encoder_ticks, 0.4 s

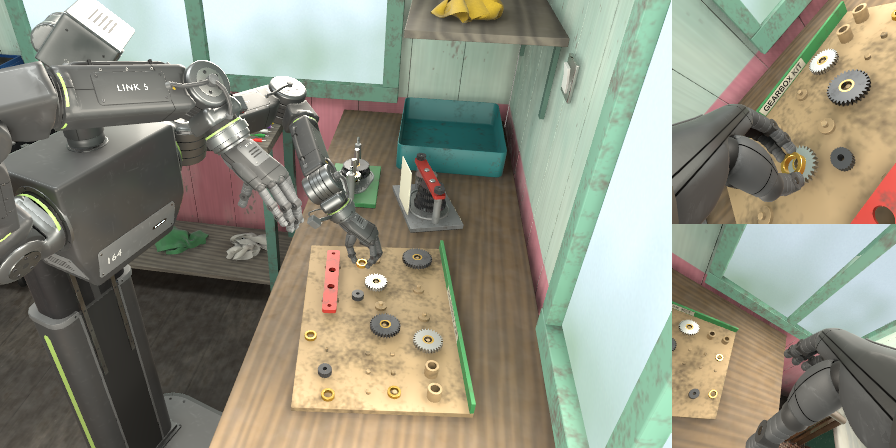R joints 153 17 -113 109 110 -69 83, 424 8 416, 0 0 -100, 100 0 0, 81, tips 13 -10 103, 18 89 104, 3 90 105, -11 90 102, -24 88 86. L joints 78 84 -99 129 39 -58 72, 440 328 95, 0 0 -100, -99 -16 0, 19, tips 13 -24 104, 20 -56 106, 5 -55 105, -8 -36 47, -18 -35 43. Torso joints 751. Base. Camera 836 -567 883, -38 73 -57, 89 46 0
3785,2245,759,3287,3296,1263,2990,81,13,-10,103,18,89,104,3,90,105,-11,90,102,-24,88,86,2936,2999,924,3520,2490,1384,2869,19,13,-24,104,20,-56,106,5,-55,105,-8,-36,47,-18,-35,43,751,0,0,2048

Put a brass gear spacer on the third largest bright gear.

3785,2245,759,3285,3297,1262,2988,81,13,-10,103,18,89,104,3,90,105,-11,90,102,-24,88,86,2948,3239,933,3510,2623,1518,2645,4,14,-32,102,19,-51,104,5,-51,104,-9,-36,47,-18,-35,43,750,0,0,2048
